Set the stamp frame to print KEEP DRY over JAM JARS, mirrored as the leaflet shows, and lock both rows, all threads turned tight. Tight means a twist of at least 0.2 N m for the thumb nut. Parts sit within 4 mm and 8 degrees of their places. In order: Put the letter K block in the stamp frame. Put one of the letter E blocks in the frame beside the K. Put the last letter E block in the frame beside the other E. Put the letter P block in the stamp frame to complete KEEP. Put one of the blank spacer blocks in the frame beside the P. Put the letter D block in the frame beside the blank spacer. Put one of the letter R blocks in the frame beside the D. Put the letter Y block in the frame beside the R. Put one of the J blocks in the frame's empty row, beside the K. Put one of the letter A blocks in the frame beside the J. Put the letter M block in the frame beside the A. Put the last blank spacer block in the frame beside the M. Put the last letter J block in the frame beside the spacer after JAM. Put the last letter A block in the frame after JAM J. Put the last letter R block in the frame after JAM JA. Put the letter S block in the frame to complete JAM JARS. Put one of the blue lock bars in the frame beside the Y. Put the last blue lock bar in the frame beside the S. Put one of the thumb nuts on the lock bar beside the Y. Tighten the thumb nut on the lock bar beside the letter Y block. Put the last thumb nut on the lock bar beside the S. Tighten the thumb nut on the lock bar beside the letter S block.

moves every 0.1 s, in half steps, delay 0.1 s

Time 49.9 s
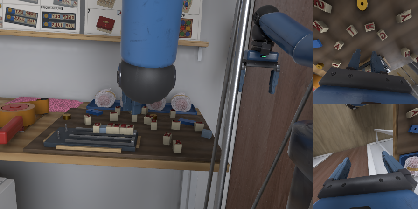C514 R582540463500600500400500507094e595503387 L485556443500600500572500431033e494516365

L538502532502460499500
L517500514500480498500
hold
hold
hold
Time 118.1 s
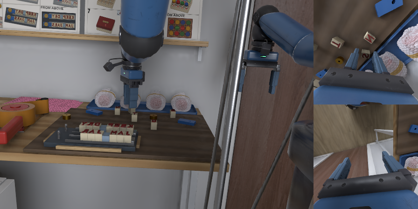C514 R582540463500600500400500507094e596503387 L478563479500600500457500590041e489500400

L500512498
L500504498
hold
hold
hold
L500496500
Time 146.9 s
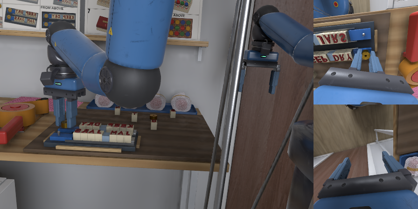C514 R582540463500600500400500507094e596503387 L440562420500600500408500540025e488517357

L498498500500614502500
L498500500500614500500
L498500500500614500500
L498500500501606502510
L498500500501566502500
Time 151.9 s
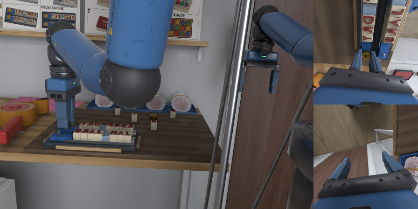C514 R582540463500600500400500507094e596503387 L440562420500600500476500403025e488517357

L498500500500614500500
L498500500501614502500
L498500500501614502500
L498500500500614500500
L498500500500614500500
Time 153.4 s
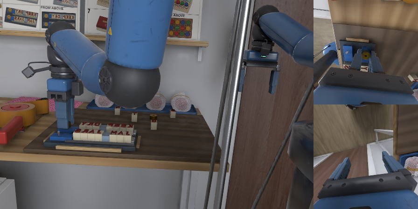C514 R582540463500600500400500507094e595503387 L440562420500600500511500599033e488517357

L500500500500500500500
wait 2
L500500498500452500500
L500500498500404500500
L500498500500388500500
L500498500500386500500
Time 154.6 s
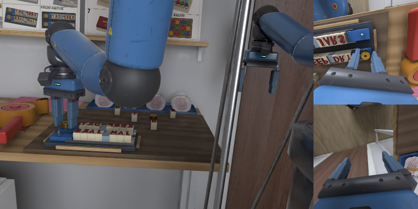C514 R582540463500600500400500507094e596503387 L440562420500600501403500523035e488517357

L500498500500386498500
L500500500500386498500
L500500498500386500500
L500500498500386500500
L500500500500386498500
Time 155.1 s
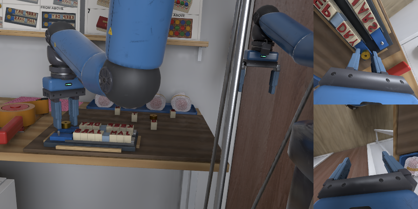C514 R582540463500600500400500507094e596503387 L440562420500600501434500425035e488517357

L500498500500386498500
L500498500500386500500
L500500500500386500500
L500500500500386498500
L500500500500386498500
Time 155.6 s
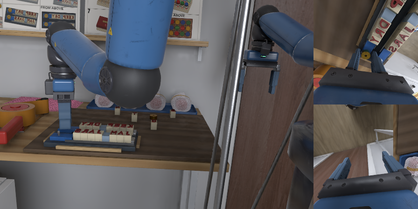C514 R582540463500600500400500507094e596503387 L440562420500600501536501407035e488517357

L500500500500386500500
L500498500500386500500
L500498498500386500500
L500500498500386500500
L500500500500394500478
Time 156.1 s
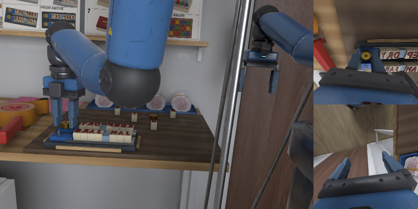C514 R582540463500600500400500507094e595503387 L440562420500600501599500490035e488517357

L500500500500436500500
L500500500500478500500
hold
hold
hold
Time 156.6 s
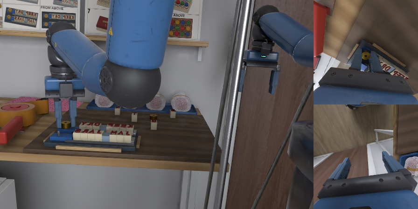C514 R582540463500600500400500507094e596503387 L440562420500600500592500540025e488517357

L500500500500508500500
L500500500500548500500
L500500500500592500500
L498500500500610500500
L498500500500614500500
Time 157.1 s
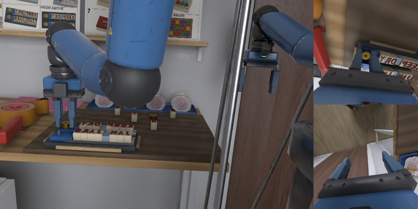C514 R582540463500600500400500507094e595503387 L440562420500600500600500493025e488517357

L498500500500614500500
L498500500500614500500
L500500500500614500500
L500500500500614500500
L498500500500614500500
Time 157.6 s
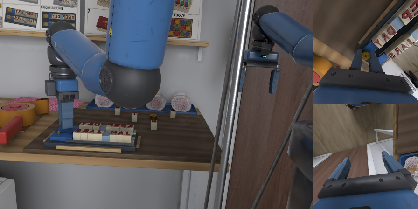C514 R582540463500600500400500507094e596503387 L440562420500600501540501409025e488517357

L498500500500614500500
L498500500500614502500
L498500500500614502500
L498500500500614500500
L498500500500614500500
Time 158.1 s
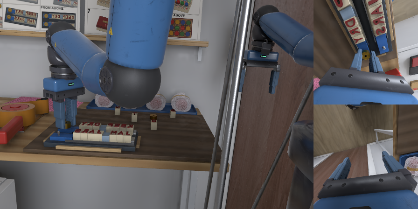C514 R582540463500600500400500507094e596503387 L440562420500600500438500422025e488517357

L500500500500614500500
L500500500500614500500
L500500500502614500500
L498500500502614500500
L498500500500616502500
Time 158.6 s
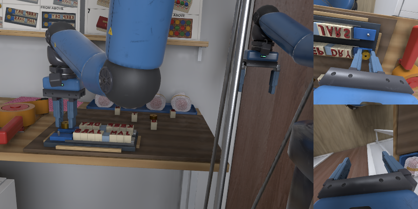C514 R582540463500600500400500507094e595503387 L440562420500600501402500519025e488517357

L498500500500614502500
L500500500500614502500
L500500500500614502500
L500500500500614500500
L498500500500606500510
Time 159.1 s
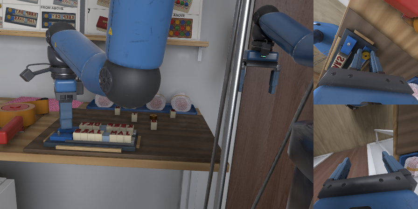C514 R582540463500600500400500507094e595503387 L440562420500600500472500596025e488517357

L498500500500566500500
hold
L500500500500504500500
L500500498500492500500
L500498498500452500500
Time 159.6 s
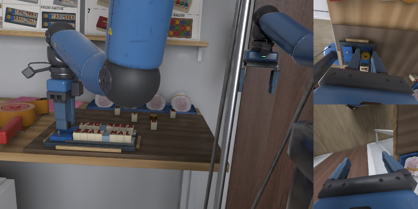C514 R582540463500600500400500507094e595503387 L439562420500600500511500599035e488517357

L500498500500408500500
L502500500500388500500
L502500500500386500500
L500500500500386498500
L498498500500386498500
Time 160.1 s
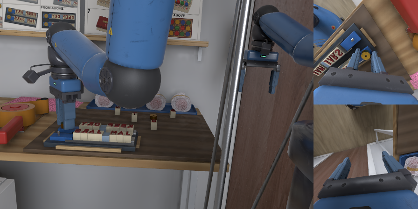C514 R582540463500600500400500507094e595503387 L440562420500600500429500570035e488517357

L500498500500386500500
L500500500500386500500
L500500498500386500500
L500500498500386498500
L500500500500386498500
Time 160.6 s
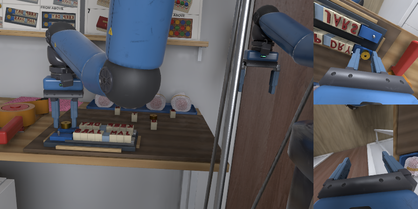C514 R582540463500600500400500507094e595503387 L440562420500600501405500469035e488517357

L500500500500386500500
L500498500500386500500
L500498500500386498500
L500498500500386498500
L500500500500386500500
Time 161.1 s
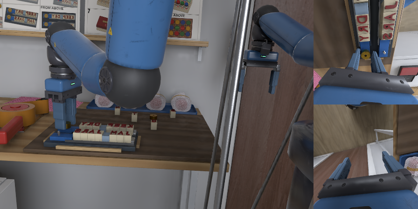C514 R582540463500600500400500507094e595503387 L440562420500600501483501401035e488517357

L500500500500386500500
L500500500500388498500
L500500500500388498500
L500500500500386500500
L500500498500386500500
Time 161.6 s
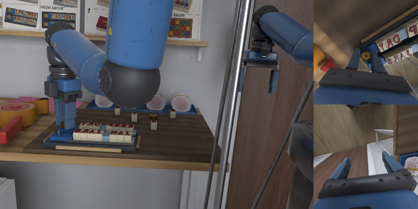C514 R582540463500600500400500507094e596503387 L439562420500600501579500439035e488517357

L500498498500386500500
L500498500500386500500
L500500500500394500478
L500500500500434500500
L500500500500476500500
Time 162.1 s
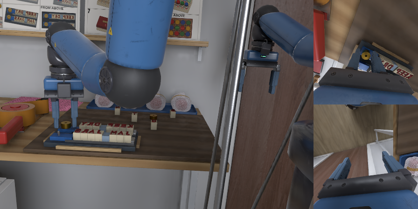C514 R582540463500600500400500507094e596503387 L440562420500600500593500536035e488517357

hold
hold
hold
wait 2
L500498500500550500500
L500500500500598500500
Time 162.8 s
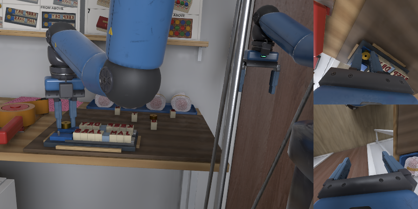C514 R582540463500600500400500507094e596503387 L440562420500600500592500540025e488517357

L500500500500612500500
L498498500500614500500
L498498500500614500500
L498500500500614500500
L498500500500614500500
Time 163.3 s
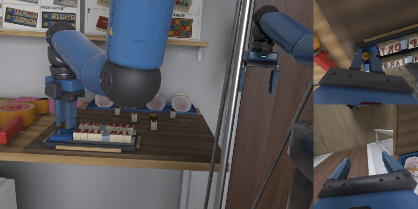C514 R582540463500600500400500507094e596503387 L440562420500600501582500443025e488517357

L498500500500614500500
L498500500500614500500
L498498500500614502500
L498498500500614502500
L498500500500614500500
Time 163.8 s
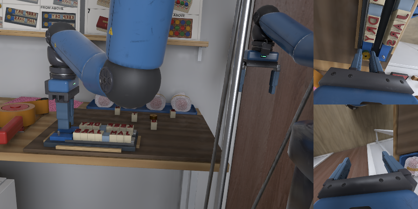C514 R582540463500600500400500507094e596503387 L440562420500600501487501401025e488517357

L498500500500614500500
L498500500500614502500
L498500500500614502500
L498500500500614502500
L498500500500614502500
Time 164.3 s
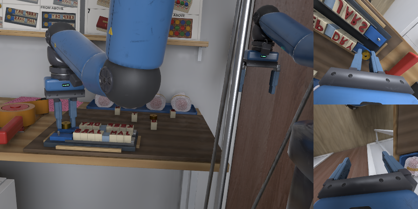C514 R582540463500600500400500507094e596503387 L440562420500600500406500465025e488517357

L500498500500614500500
L500498500502616500500
L500500500502614500500
L500500500500614502500
L500500500500614502500
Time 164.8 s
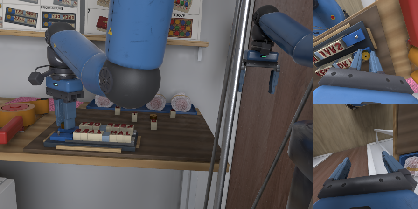C514 R582540463500600500400500507094e595503387 L440562420501600501426500567025e488517357

L500500500500614500500
L500498500500606500510
L500498500500566500500
hold
L500498500502504500500
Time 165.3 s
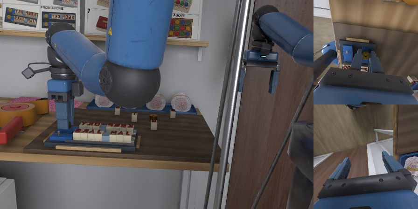C514 R582540463500600500400500507094e595503387 L440562420500600500510500599025e488517357

hold
L500500498
L500500500498492500500
L500500500498450500500
L500500500500408500500
